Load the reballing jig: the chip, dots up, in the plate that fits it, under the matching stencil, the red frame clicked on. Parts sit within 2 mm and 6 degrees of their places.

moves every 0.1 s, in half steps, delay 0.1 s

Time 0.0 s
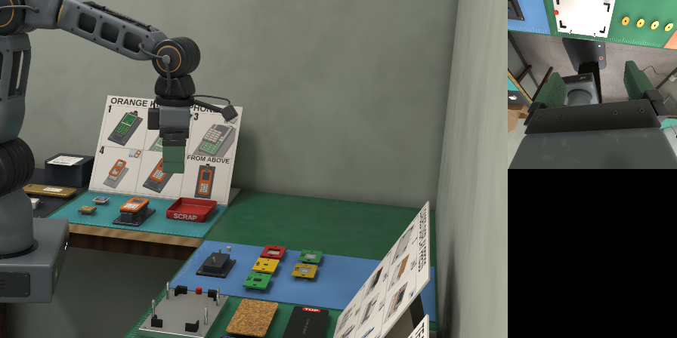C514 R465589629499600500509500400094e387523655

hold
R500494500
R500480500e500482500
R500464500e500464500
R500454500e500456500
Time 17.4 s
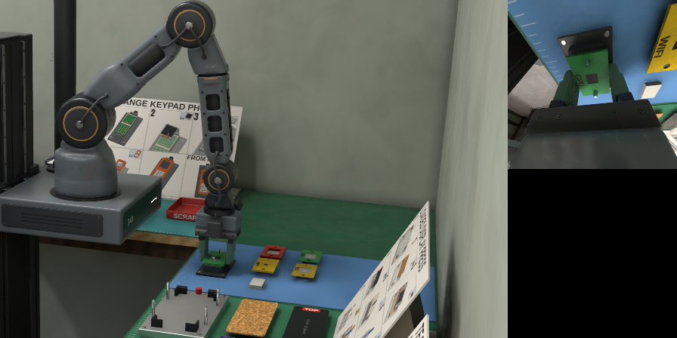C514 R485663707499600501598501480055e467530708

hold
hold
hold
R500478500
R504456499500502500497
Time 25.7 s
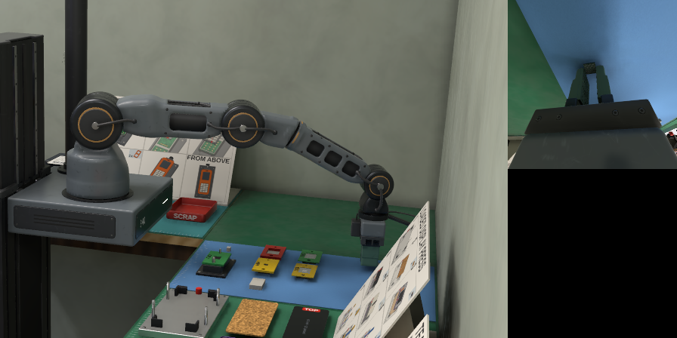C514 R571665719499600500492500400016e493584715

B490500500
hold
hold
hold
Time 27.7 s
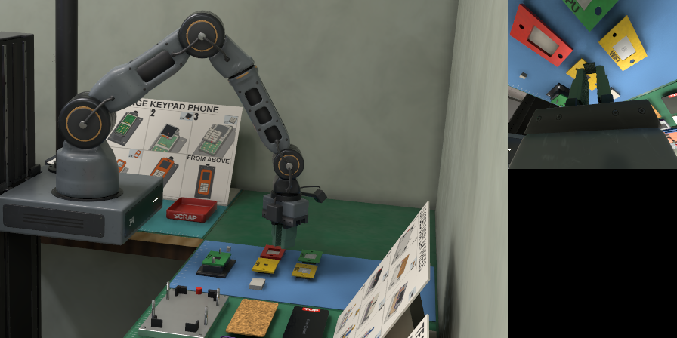C514 R520654710501600500575500434016e473535711

R398502476499444502500
R399502479499446502500
R405502481499456502500
R417504483499470502500
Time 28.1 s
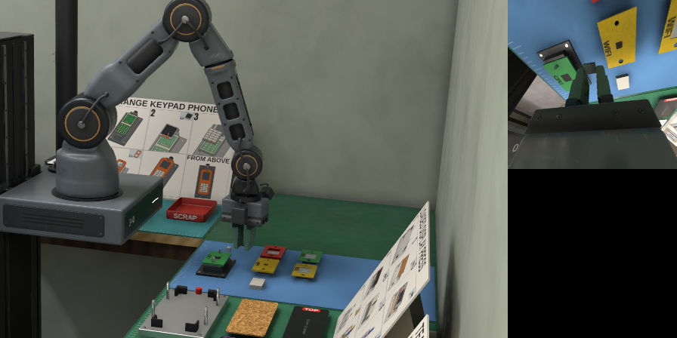C514 R495654705500600500596500473016e464525707

R437512486499484502500
R457518489
R477524494
R492526499
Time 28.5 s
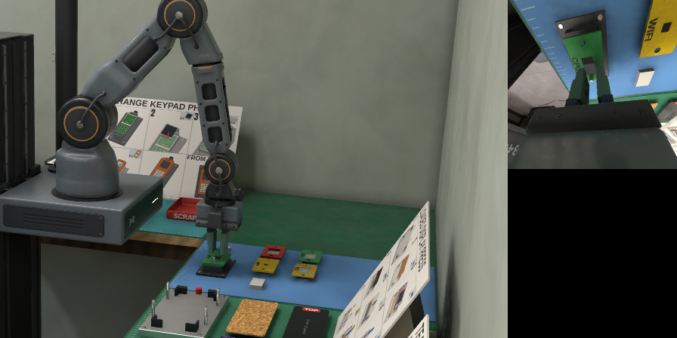C514 R485657703499600500598501480016e463525706

R500516500
R500506500
hold
hold
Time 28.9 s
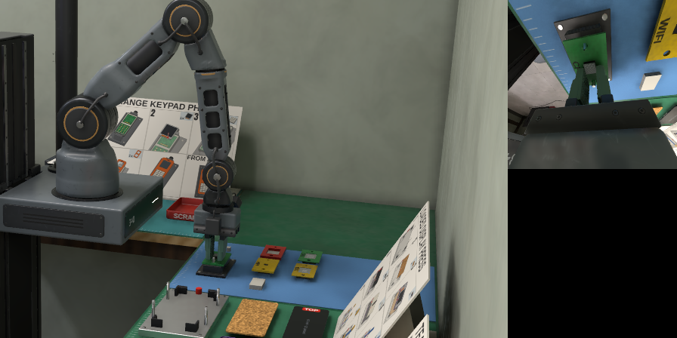C514 R485660703499600500598501480016e466527705

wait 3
R501502498
R501506498
hold
hold
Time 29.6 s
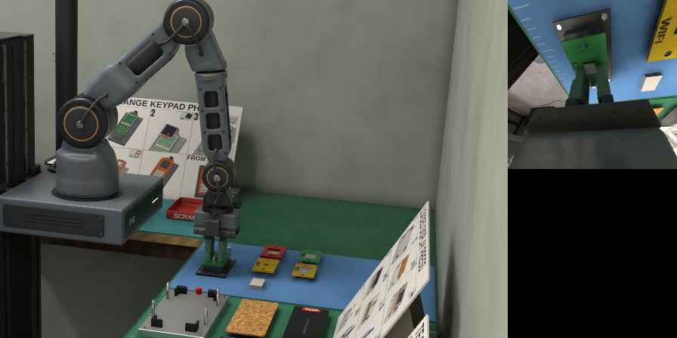C514 R485661703499600500598501480016e466528705

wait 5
R500498500
R500496500
R500498500
R500504500
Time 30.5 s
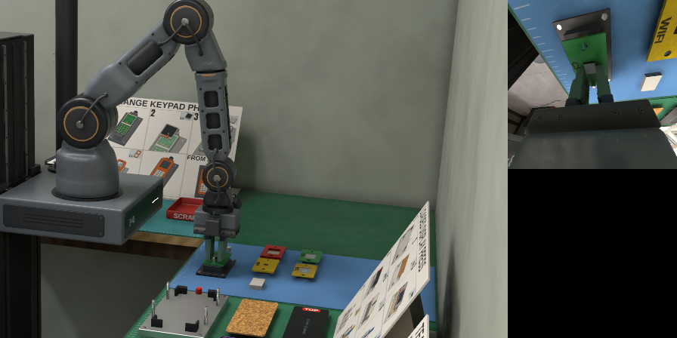C514 R485660703499600500598501480016e466528705

hold
hold
hold
hold
hold
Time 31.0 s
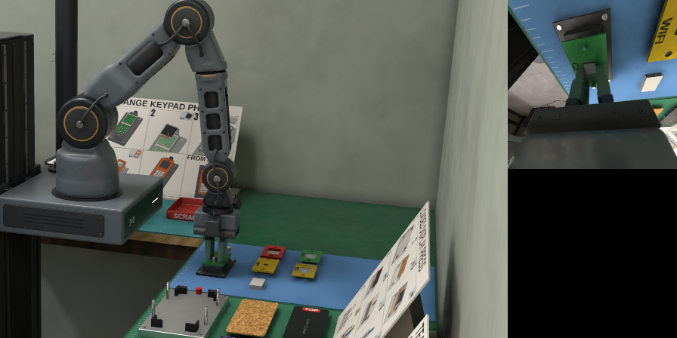C514 R485661703499600500598501480016e466528705

hold
hold
R500500500500500500508
hold
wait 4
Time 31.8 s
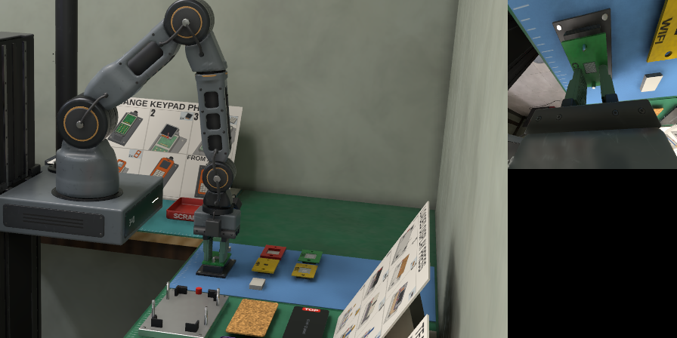C514 R485661703499600500598501480024e466528705

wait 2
R500484500
R504470501500500500510
R526466511
R553472523500500500523
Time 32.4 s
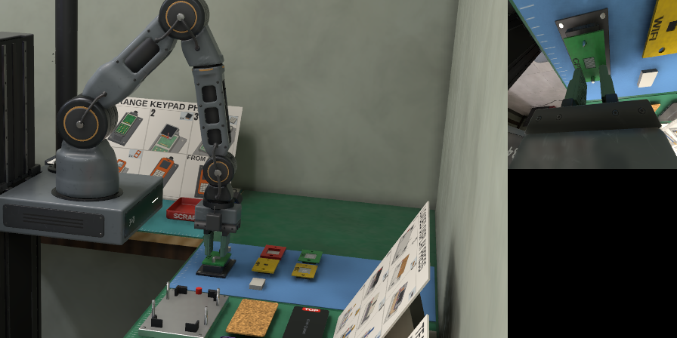C514 R487656704499600500598501480024e463525706

R576484536
R588496540500500500532
R595502542
R595504542
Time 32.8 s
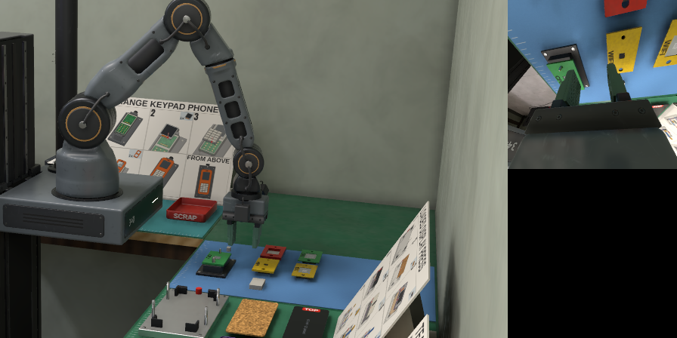C514 R506654712499600500598501480054e467529711

R595504544
R595504542
R593504542
R588504540
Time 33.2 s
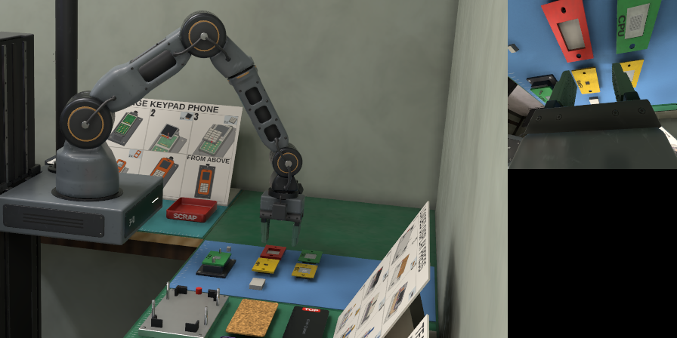C514 R527655721499600500598501480059e475538717

R573510532
R557516525
R537520515
R518520509
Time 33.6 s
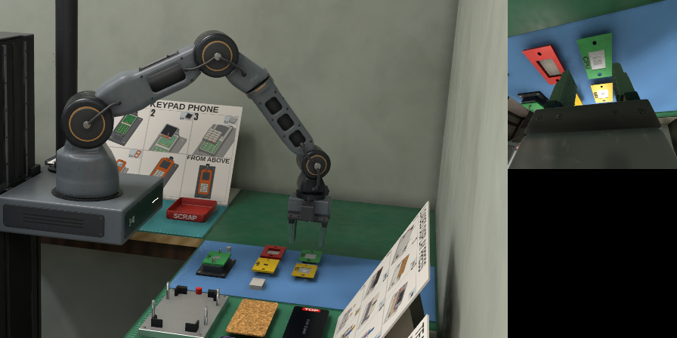C514 R539658727499600500598501480059e480546719

R506512502
R502504501
hold
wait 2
R501514498
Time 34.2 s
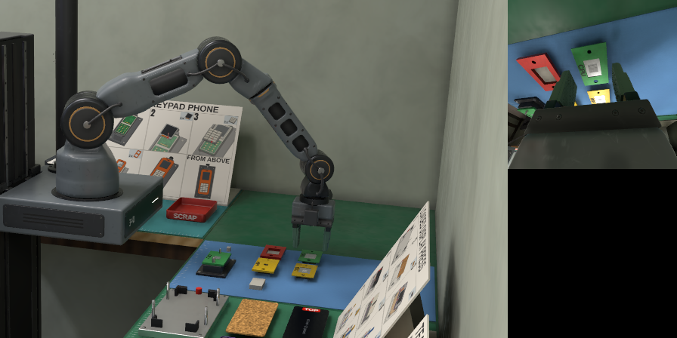C514 R541660727499600500598501480059e482550720

R501528496
R501528498
R500522500
R500512500
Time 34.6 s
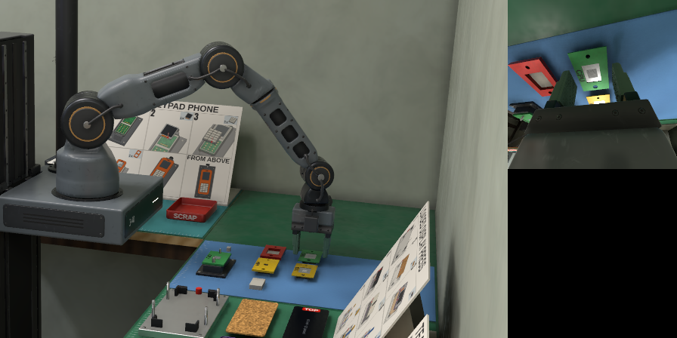C514 R541665727499600500598501480059e483553720

hold
hold
R498500499500500500497
R500500500500500500496
hold
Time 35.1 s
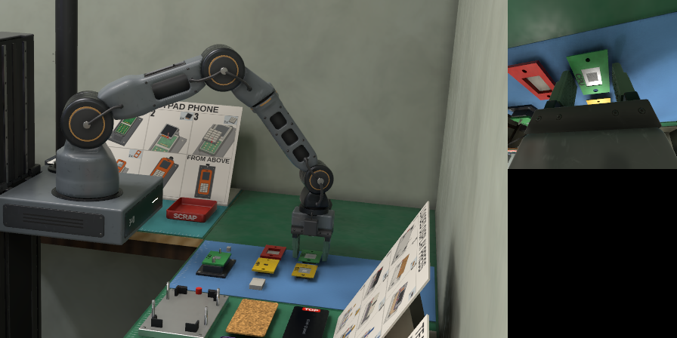C514 R541666727499600500598501480059e484554720

hold
hold
R500500500500500500497
hold
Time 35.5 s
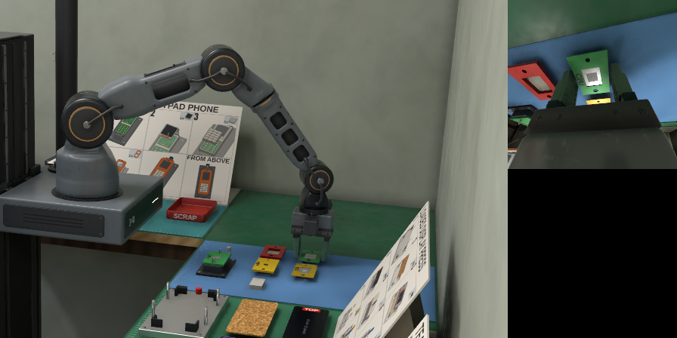C514 R541666727499600500598501480052e484554720

R500500500500500500497
hold
R498500499500500500497
hold
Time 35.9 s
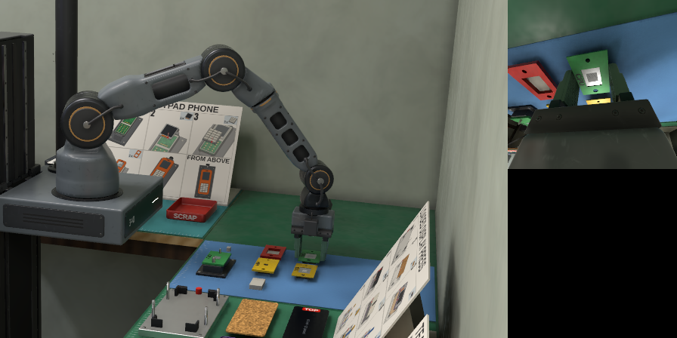C514 R541666727499600500598501480050e484554720

hold
R500500500500500500496
R500500500500500500508
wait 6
R500486500
R498472499
R489458496
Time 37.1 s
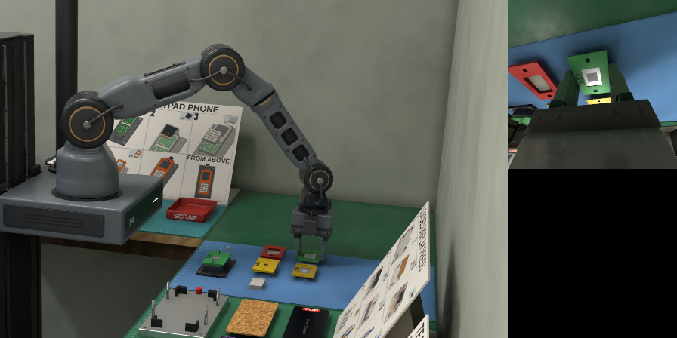C514 R541665727499600500598501480050e483553720

R474452491
R445462481
R418478473
R405492468
